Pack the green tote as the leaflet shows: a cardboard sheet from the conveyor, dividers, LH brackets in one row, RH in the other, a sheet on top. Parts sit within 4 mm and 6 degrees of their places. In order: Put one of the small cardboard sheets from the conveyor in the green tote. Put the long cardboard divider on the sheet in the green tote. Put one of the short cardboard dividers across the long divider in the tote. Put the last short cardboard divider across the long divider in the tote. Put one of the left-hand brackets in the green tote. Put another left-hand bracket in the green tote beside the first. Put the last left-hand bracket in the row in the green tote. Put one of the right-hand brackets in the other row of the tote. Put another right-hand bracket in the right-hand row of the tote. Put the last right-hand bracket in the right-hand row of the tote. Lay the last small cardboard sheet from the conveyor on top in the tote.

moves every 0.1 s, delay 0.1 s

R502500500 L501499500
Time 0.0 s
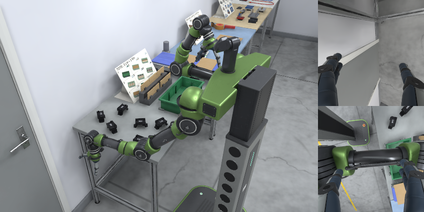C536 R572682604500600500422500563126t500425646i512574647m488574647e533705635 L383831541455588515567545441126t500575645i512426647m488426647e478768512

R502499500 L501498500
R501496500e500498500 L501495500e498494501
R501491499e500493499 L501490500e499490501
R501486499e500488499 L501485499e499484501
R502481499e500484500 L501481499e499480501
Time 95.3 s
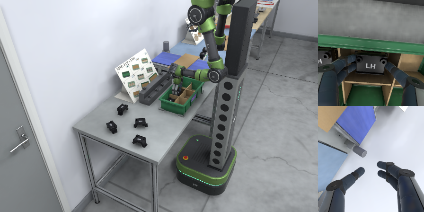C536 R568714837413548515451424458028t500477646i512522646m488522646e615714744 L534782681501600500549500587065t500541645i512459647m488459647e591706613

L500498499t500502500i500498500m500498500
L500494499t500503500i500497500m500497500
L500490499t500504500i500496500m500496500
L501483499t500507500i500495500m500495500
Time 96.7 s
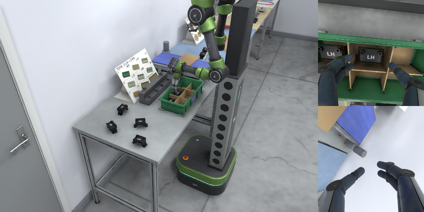C536 R568714837413548515451424458028t500477646i512522646m488522646e615714744 L534771681501600500549500587080t500549645i512452647m488452647e592705612

L494483492492500488500
L484479478486495483500
L475481463481488481500
L469485450481477484500
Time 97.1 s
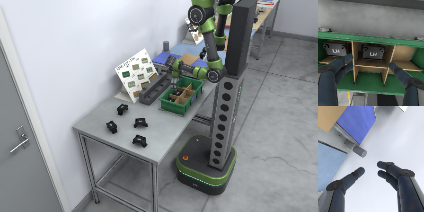C536 R568714837413547515451424458028t500477646i512522646m488522646e615714744 L531766677514599490547503588081t500550645i512452647m488451647e586709622

L466488441482468490500
L466490436486464497500
L467491433489466503500
L469492432491475509500
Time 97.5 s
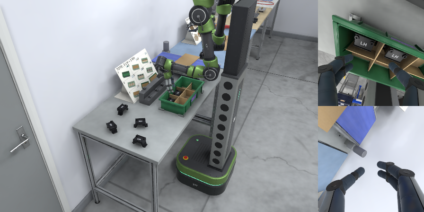C536 R568714837413548515451424458028t500477646i512522646m488522646e615714744 L521763660530593480520514597081t500550645i512451647m488451647e584711631

L469494432491486514500
L469496432490501518500
L470497433489515519500
L472499438487528518500
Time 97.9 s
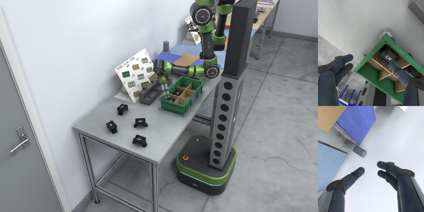C536 R568714837413547515451424458028t500477646i512522646m488522646e615714744 L510760638522595478497524597081t500550645i512451647m488451647e584711639

L475500443486536515500
L478500449485542512500
L480500453485545510500
L483500458486547505500
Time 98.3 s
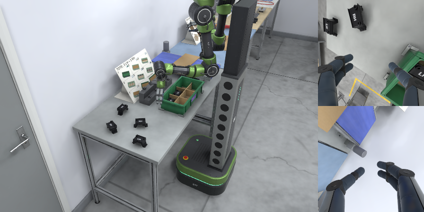C536 R568714837413548515451424458028t500477646i512522646m488522646e615714744 L500760618492592462525539589081t500550645i512451647m488451647e583711642

L485500462486547501500
L486500464487547497500
L487501464488547495500
L485502462489547491500
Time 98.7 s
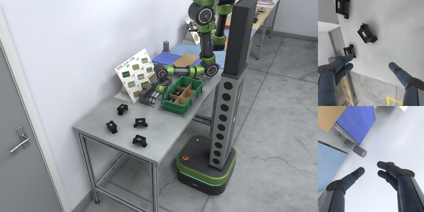C536 R568714837413548515451424458028t500477646i512522646m488522646e615714744 L493760605467585460564552557081t500550645i512451647m488451647e582712644

L483502459491546487500
L480504456493545483500
L478505453495543480500
L475507449498541477500
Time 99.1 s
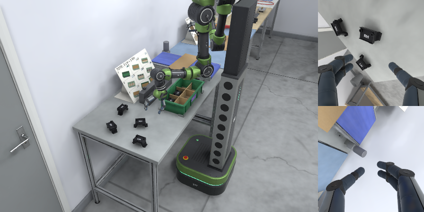C536 R568714837413547515451424458028t500477646i512522646m488522646e615714744 L487761592458586472589546509081t500550645i512451647m488451647e572714643

L473509445501538474500
L471513442503532474500
L471515441505526476500
L473516446506519480500
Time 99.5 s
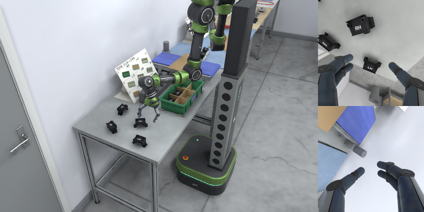C536 R568714837413548515451424458028t500477646i512522646m488522646e615714744 L478764575475596488592520467081t500550645i512451647m488451647e550714631

L477515453506513484500
L483513464505507487500
L488510475504503490500
L494505486
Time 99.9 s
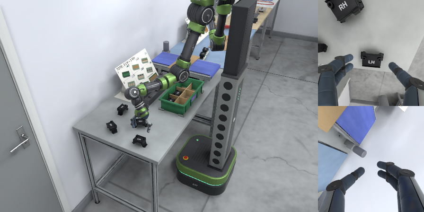C536 R568714836413548515451424458028t500477646i512522646m488522646e615714744 L470770558494600498587504451081t500550645i512451647m488451647e529706616

L498501494501500497500
hold
hold
hold
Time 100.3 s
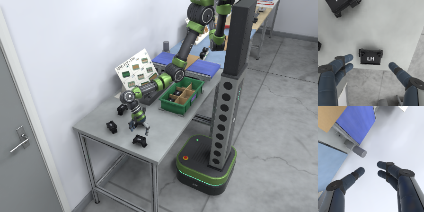C536 R568714836413548515451424458028t500477646i512522646m488522646e615714744 L468772555500600500587500450081t500550645i512451647m488451647e523703612

L501500500
hold
L500505499500499500500
L499513497500498500500
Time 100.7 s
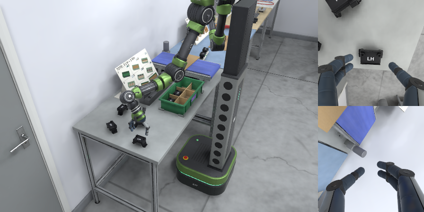C536 R568714836413548516451424458028t500477646i512522646m488522646e615714744 L468772555500600500587500451081t500550645i512451647m488451647e523703612

L498522495500497500500
L499529496500497501500
L499529497500498501500
L500526499
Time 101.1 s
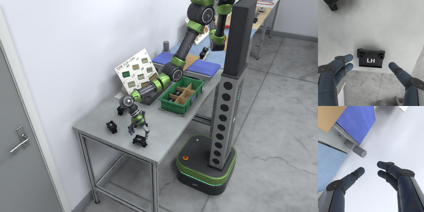C536 R568714836413548515451424458028t500477646i512522646m488522646e615714744 L467780554500600500588500453081t500550645i512451647m488451647e520701609

L500517499
L501509500
hold
hold
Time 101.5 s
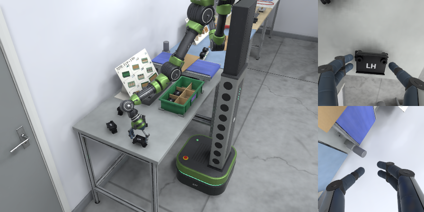C536 R568714836413548516451424458028t500477646i512522646m488522646e615714744 L467786553500600500589500454081t500550645i512451647m488451647e518698607

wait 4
L502499501
hold
hold
hold
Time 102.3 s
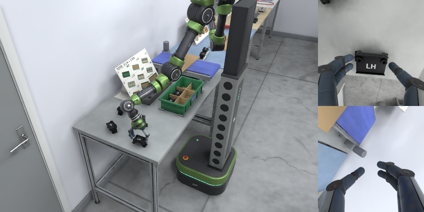C536 R568714836413548516451424458028t500477646i512522646m488522646e615714744 L467786553500600500589500454081t500550645i512451647m488451647e518699607

L501499500t500495500i500504500m500504500
Lt500494500i500505500m500505500
Li500505500
Lt500495500i500505500m500505500
